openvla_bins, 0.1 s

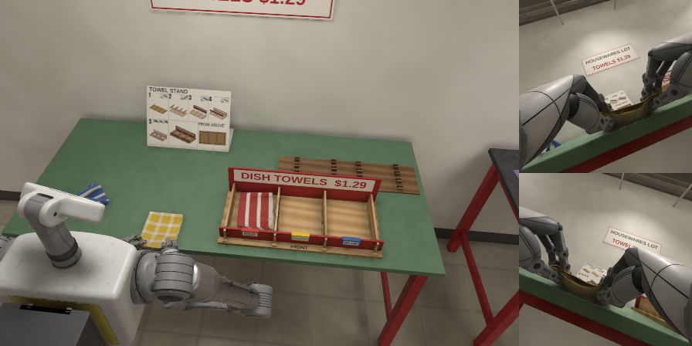R -372 284 1608, -27 -31 91, 6 -95 -30, 2, tips 16 36 135, 25 52 135, 7 55 136, -11 52 132. L -470 276 1616, 44 -24 86, -6 95 30, 1, tips 16 -37 135, 27 -53 135, 6 -56 136, -11 -52 131. Base. Camera 1363, 1 -72 -70

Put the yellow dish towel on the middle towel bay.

129 118 124 121 128 129 0 128 128 128 128 128 128 128 128 128 128 128 128 129 118 124 122 128 128 0 128 128 128 128 128 128 128 128 128 128 128 128 128 128 128
